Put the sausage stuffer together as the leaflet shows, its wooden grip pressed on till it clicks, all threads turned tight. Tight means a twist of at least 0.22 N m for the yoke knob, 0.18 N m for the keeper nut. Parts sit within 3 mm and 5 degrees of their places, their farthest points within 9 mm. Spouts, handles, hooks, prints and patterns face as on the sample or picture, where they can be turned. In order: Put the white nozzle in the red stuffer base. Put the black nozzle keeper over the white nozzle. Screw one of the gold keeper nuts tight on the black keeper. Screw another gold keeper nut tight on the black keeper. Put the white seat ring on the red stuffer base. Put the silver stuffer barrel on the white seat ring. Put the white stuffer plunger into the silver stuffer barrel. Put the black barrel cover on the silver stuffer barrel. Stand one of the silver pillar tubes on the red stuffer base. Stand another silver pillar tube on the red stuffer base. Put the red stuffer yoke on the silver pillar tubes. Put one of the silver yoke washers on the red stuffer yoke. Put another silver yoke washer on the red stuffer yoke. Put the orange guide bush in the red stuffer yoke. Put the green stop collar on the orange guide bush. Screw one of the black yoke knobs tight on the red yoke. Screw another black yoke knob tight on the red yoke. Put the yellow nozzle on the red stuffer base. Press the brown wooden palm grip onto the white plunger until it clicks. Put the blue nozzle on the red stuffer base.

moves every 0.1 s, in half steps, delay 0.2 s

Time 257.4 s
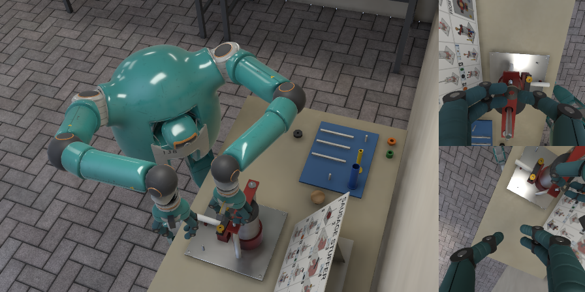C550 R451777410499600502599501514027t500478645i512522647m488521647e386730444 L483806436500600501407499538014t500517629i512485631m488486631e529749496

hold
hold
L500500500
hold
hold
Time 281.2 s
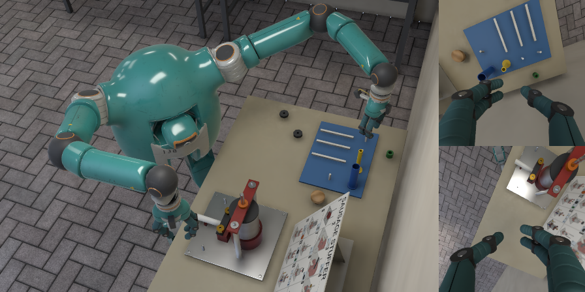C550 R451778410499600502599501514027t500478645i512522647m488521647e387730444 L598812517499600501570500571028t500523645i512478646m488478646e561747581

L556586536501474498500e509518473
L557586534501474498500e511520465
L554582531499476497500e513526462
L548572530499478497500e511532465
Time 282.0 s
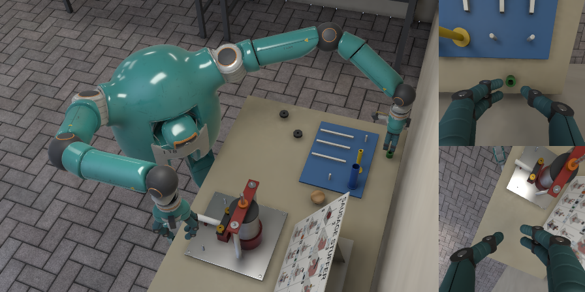C550 R451778410499600502599501514027t500478645i512522647m488521647e387731444 L621848530499600501539500592028t500523645i512478646m488478646e566758569

hold
L498526495
L498550490
L499554493501500498500
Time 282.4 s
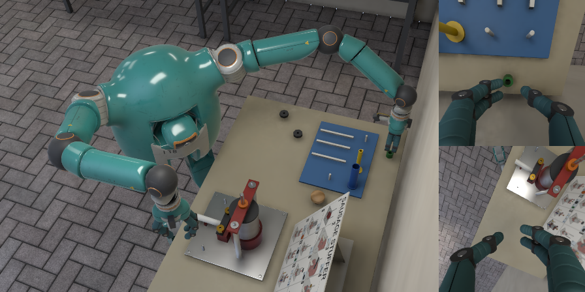C550 R451777410499600502599501514027t500478645i512522647m488521647e387731444 L622849531499600500538500592028t500523645i512478646m488478646e566758568

L500544496t500496500i500503500m500504500
L500524500t500495500i500504500
L500508500t500495500i500504500m500504500
Lt500495500i500504500m500504500
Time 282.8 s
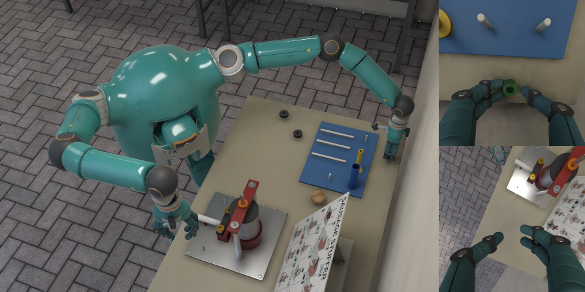C550 R451778410499600502599501514027t500478645i512522647m488521647e387731444 L622860529500600501538499592027t500522645i512478646m488479646e567764564

Lt500495500i500504500m500504500
Lt500495500i500504500m500504500
Lt500499500i500500501m500501500
Lt500495498i500503499m500503499
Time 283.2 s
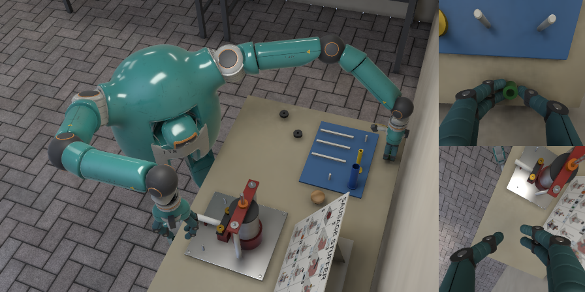C550 R451778410499600502599501514027t500478645i512522647m488521647e387731444 L622861529500600501538499592016t500516646i512483646m488483647e567764564

Lt500491496i500507497m500507497
Lt500488494i500509496m500509496
Lt500489495
Lt500489496i500509497m500509497
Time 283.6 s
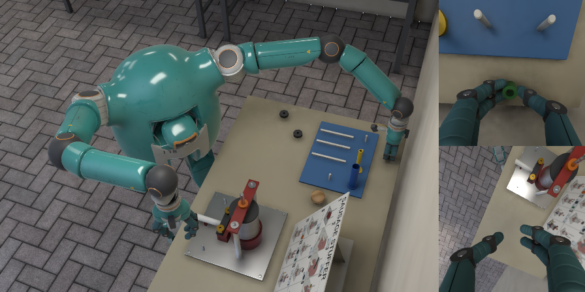C550 R451778410499600502599501514027t500478645i512522647m488521647e387731444 L622861529500600501538499592014t500515645i512483646m488484646e567764564

hold
L500496500
L496472498
L491446495500504500500
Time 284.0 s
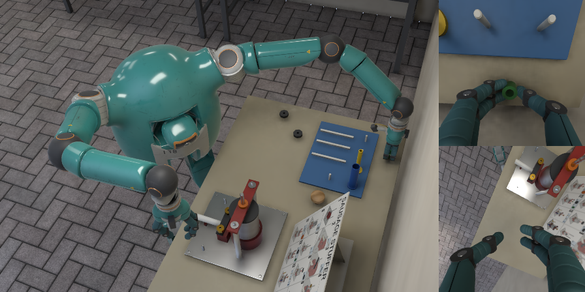C550 R451778410499600502599501514027t500478645i512522647m488521647e387731444 L622861529500600501538499592013t500514645i512484646m488485646e567764564

L473428483499516502500
L453418473499526502500
L445414467500530500500
L443412466500532500500
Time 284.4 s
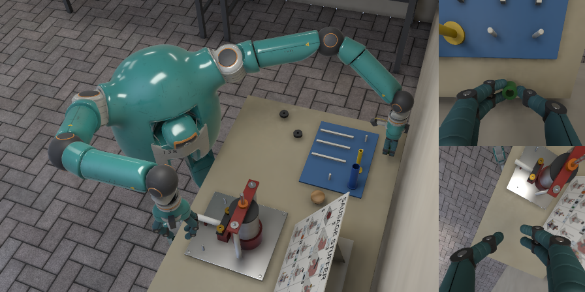C550 R451777410499600502599501514027t500478645i512522647m488521647e387731444 L619850528500600500543500590013t500514645i512484646m488485646e566758569

L442412465501532503500
L443412466501532503500
L444414464501532503500
L443412463499532502500
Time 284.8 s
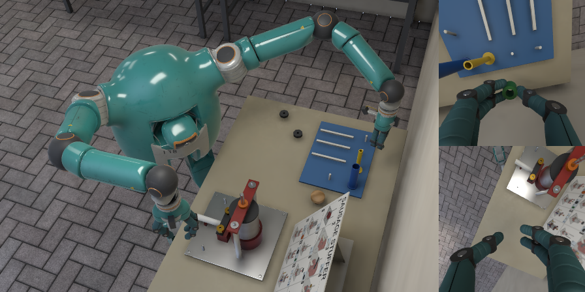C550 R451778410499600502599501514027t500478645i512522647m488521647e387731444 L606831521501600500563500577013t500514645i512484646m488485646e563750578

L442412465500532500500
L442414465502532501500
L436422459501532503500
L428432453499534502500
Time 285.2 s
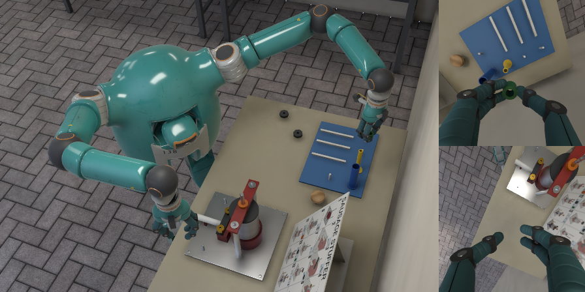C550 R451778410499600502599501514027t500478645i512522647m488521647e387731444 L594811513501600500580499559013t500514645i512484646m488485646e561747581

L419450448499536502500e501484473
L411464446502536501500e502482462
L408480443502534501500
L406496442501532503500
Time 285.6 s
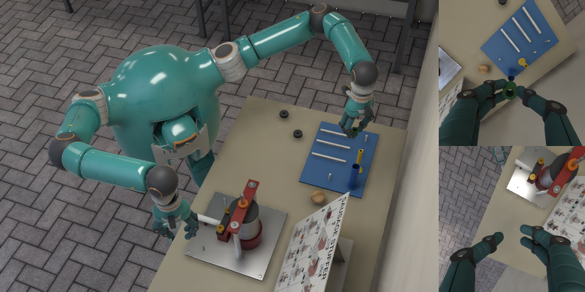C550 R451778410499600502599501514027t500478645i512522647m488521647e387730444 L578796504500600500593500537013t500514645i512484646m488485646e561744577

L406498442499532502500
L406500442500532500500
L405500441500532500500
L405500441499532502500e492482430
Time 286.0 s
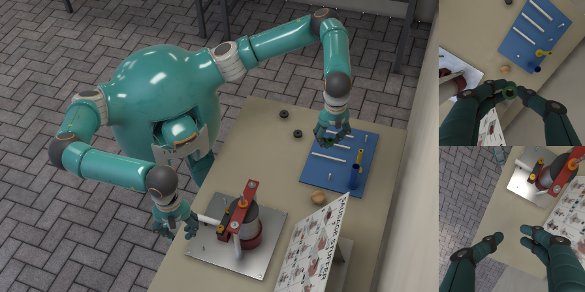C550 R451778410499600502599501514027t500478645i512522647m488521647e387730444 L557794492500600501599500512013t500514645i512484646m488485646e562741566

L406500442499532502500
L406500442499532502500
L405502441499532502500
L406500442500532500500
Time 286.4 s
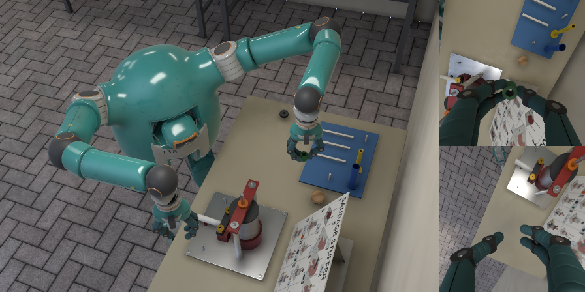C550 R451777410499600501599501514027t500478645i512522647m488521647e387730444 L536793479501600501599500487013t500514645i512484646m488485646e560738550

L406500442500532500500
L405500444499532502500e458490417
L405500444497532501500
L410500444498530499500
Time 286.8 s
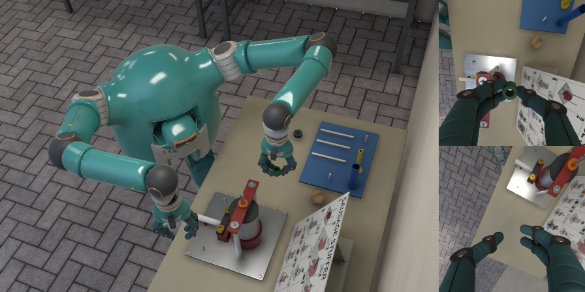C550 R451778410499600502599501514027t500478645i512522647m488521647e387730444 L515794467500600501593500463013t500514645i512484646m488485646e553737530

L423498453500526500500
L442500465500520500500
L469500481
L492500494
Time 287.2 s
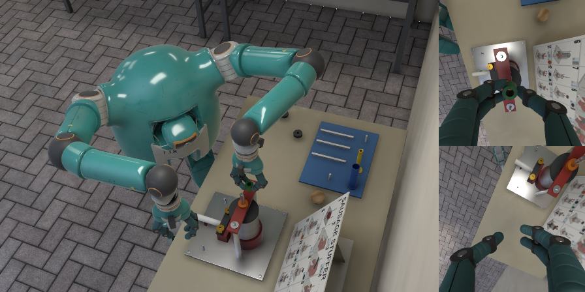C550 R451778410499600502599501514027t500478645i512522647m488521647e387731444 L495794455500600501582500443013t500514645i512484646m488485646e542736513

L501500498499500502500
hold
hold
L502502501
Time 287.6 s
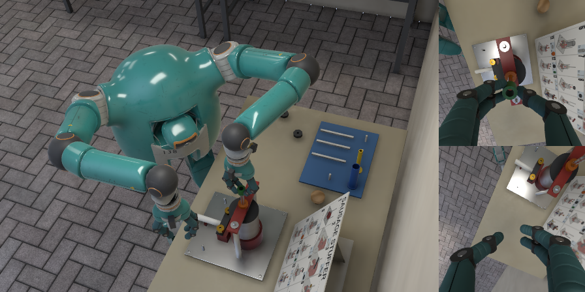C550 R451777410499600502599501514027t500478645i512522647m488521647e387731444 L491794453500600501580500440013t500514645i512484646m488485646e539736510

L502506501499500502500
L502506501498500504500
L502506501
L500508500
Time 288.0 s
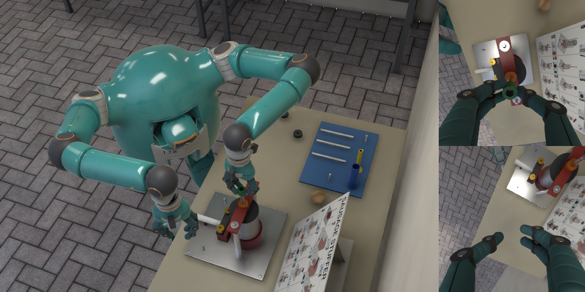C550 R451778410499600502599501514027t500478645i512522647m488521647e387731444 L491795453499600500580501440013t500514645i512484646m488485646e540737510

L500510500
L499512502
L500512500
L500508500
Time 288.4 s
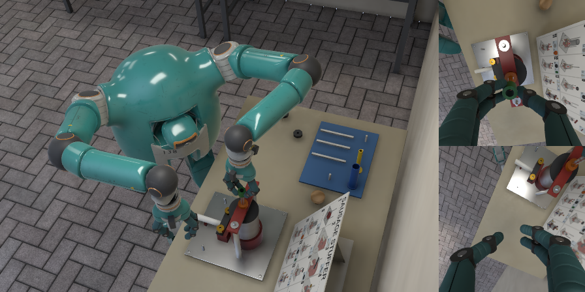C550 R451778410499600502599501514027t500478645i512522647m488521647e387731444 L491796453498600500580501440013t500514645i512484646m488485646e540738511

hold
hold
L500516500
L500532500
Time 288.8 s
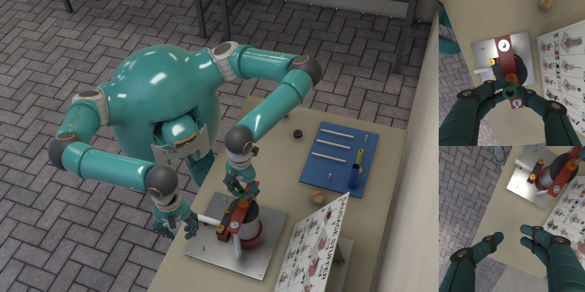C550 R451778410499600502599501514027t500478645i512522647m488521647e387731444 L491798453498600500580501440013t500514645i512484646m488485646e541738510

L500542500
L500540500
L500532500
L500518500
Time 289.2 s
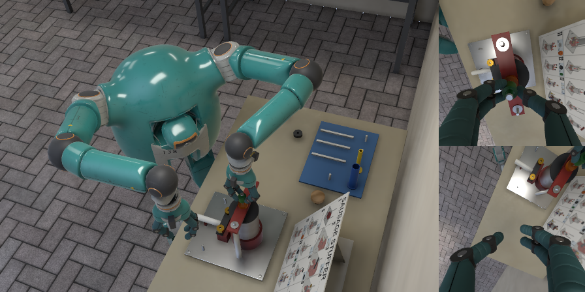C550 R451778410499600502599501514027t500478645i512522647m488521647e387731444 L491805453498600500580501440013t500514645i512484646m488485646e541741510

L500510500
hold
hold
L500500500
hold
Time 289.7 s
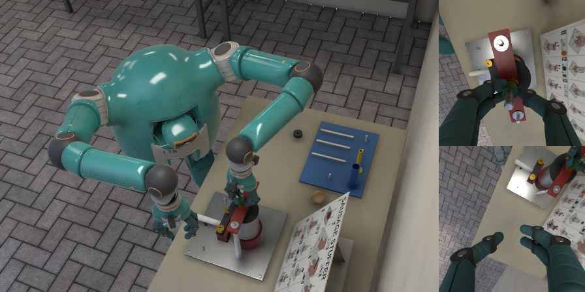C550 R451778410499600502599501514027t500478645i512522647m488521647e387731444 L491808453498600499580501440013t500514645i512484646m488485646e542743509

hold
hold
L500500500
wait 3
Lt500490496
L500502500t500495498i500504499m500504499
L500504500500502500500t500501500i500499500m500499500
Lt500502500i500498500m500498500
L500504500500500500500t500503500i500497500m500497500
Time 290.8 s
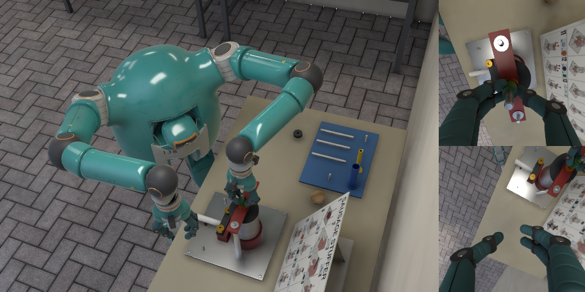C550 R451778410499600502599501514027t500478645i512522647m488521647e387731444 L491808453498600500580501440013t500515645i512484646m488485646e542743509

Lt500503500i500496500m500496500
L500496500t500503500i500496500m500496500
L500468500t500504500i500498500m500498500
L500442500m500499500
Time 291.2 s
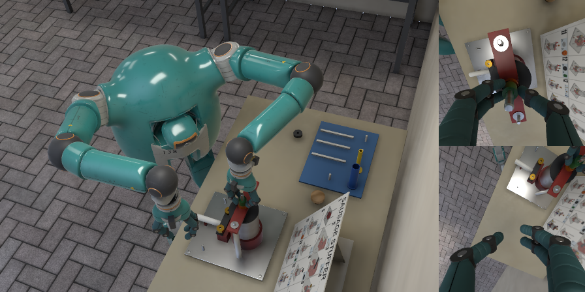C550 R451778410499600502599501514027t500478645i512522647m488521647e387731444 L491808453498600500579501439020t500518645i512481646m488481646e542743509

L500434500
L500442500t500501500m500499500
L500464500t500501500
hold
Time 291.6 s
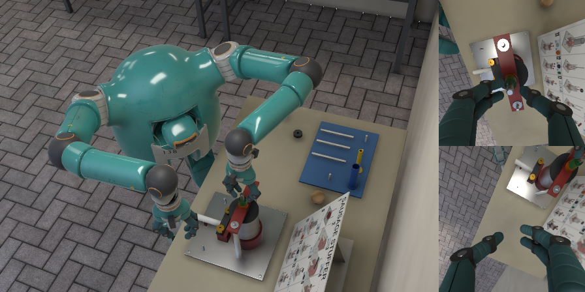C550 R451777410499600501599501514027t500478645i512522647m488521647e387730444 L491798453498600500579501439025t500522645i512479646m488479646e541739510

hold
hold
B500500501
L500500500 B499496507
B496488518
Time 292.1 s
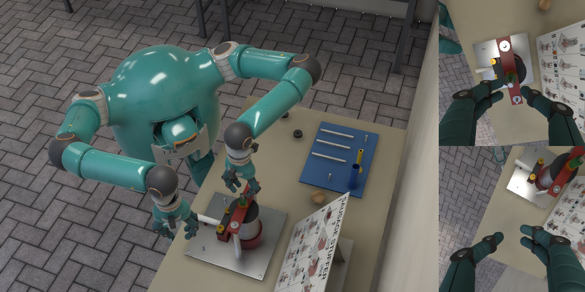C550 R451778410499600502599501514027t500478645i512522647m488521647e387731444 L491794453498600500579501439027t500522645i512479646m488479646e540737511

B493480530
B492474540
B491470545
B491468547
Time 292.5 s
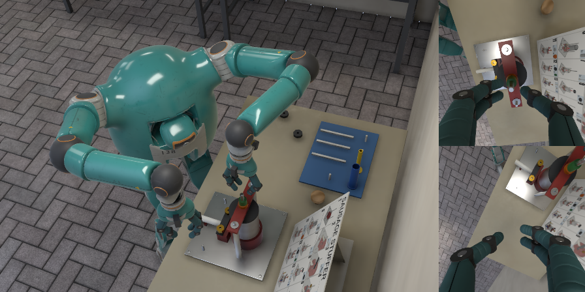C550 R454778411498600502598501519027t500478645i512522647m488521647e387731441 L492794456498600500582501443027t500522645i512479646m488479646e537737516

B491470545
B492475539
B494482529
B497489517
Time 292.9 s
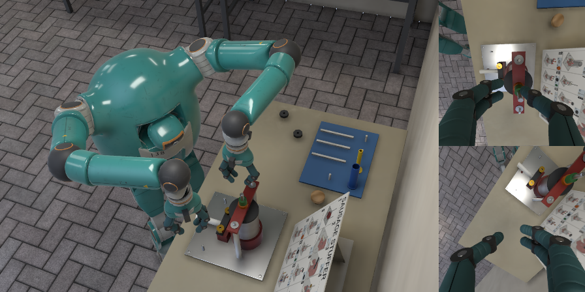C550 R458778414498600501595501533027t500478645i512522647m488521647e389731435 L489794464498600499589501455027t500522645i512479646m488479646e527737530

hold
hold
hold
hold
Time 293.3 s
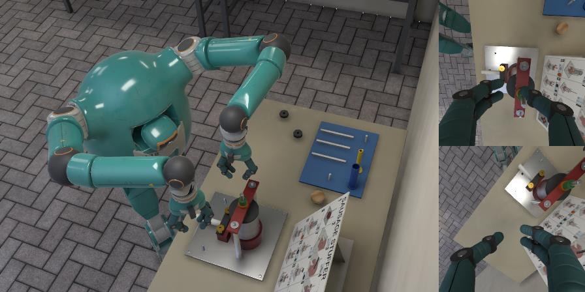C550 R460778415498600501592501538027t500478645i512522647m488521647e390731432 L488794467499600499592501461027t500522645i512479646m488479646e522737535

hold
hold
hold
hold
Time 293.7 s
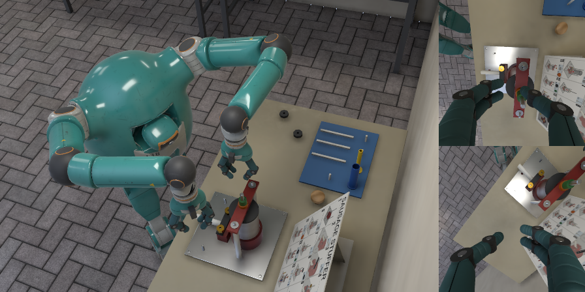C550 R461777416498600501592501538027t500478645i512522647m488521647e390731432 L489794467498600499592501461027t500522645i512479646m488479646e522737535

L510514532500492500500t500507500i500493500m500493500
L522530566500484500500t500508500i500492500
L530540586500478500500t500506500m500494500
L533542592500476500500
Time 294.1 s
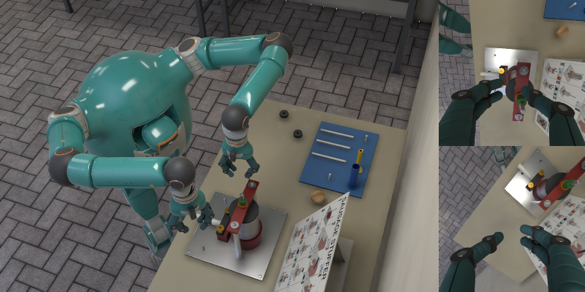C550 R461778415498600501592501538027t500478645i512522647m488521647e390731432 L490796471499600499593501464033t500526645i512476646m488475646e524737537

L534544595502476501500
L531544595502476501500
L531544595502476501500
L533544596502476501500
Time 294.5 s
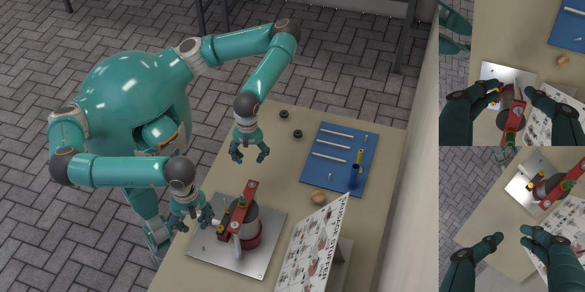C550 R461778415498600501592501538027t500478645i512522647m488521647e390731432 L498805491499600499598501482042t500530645i512471646m488471646e531740556

L534544595500476500500
L534544595500476500500
L533544596502476501500
L531544595503478499500
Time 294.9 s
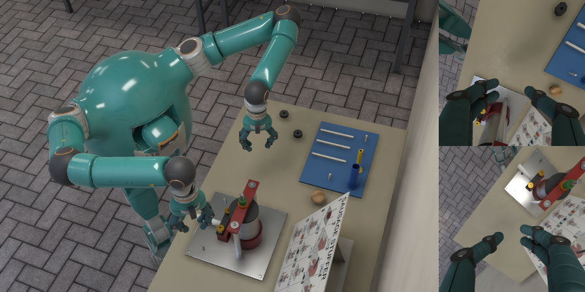C550 R461778415498600501592501538027t500478645i512522647m488521647e390731432 L505815512499600499600501500042t500530645i512471646m488471646e533744579

L534544595501478498500
L534544595500476500500
L533544596502476501500
L533544596503476499500
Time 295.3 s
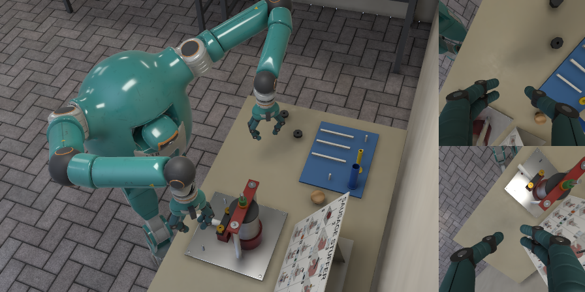C550 R461778415498600501592501538027t500478645i512522647m488521647e390731432 L513825533500600499598501518042t500530645i512471646m488471646e528747602

L534542595501476498500e440496575
L532542594500476500500e440496568
L531544595500476500500e442494555
L533544596501476498500e447490545
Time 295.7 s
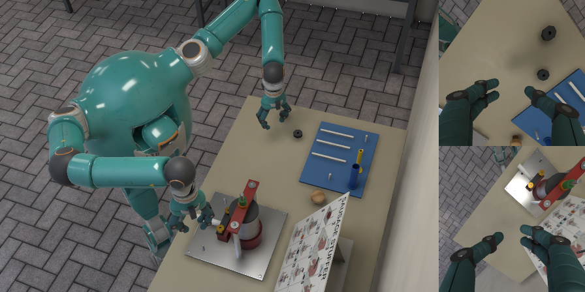C550 R461778415498600501592501538027t500478645i512522647m488521647e390731432 L521834554499600499593501536042t500530645i512471646m488471646e516746621

L533544596503476499500e455490535
L532542594500476500500
L530538586500478500500
L525530572501482498500
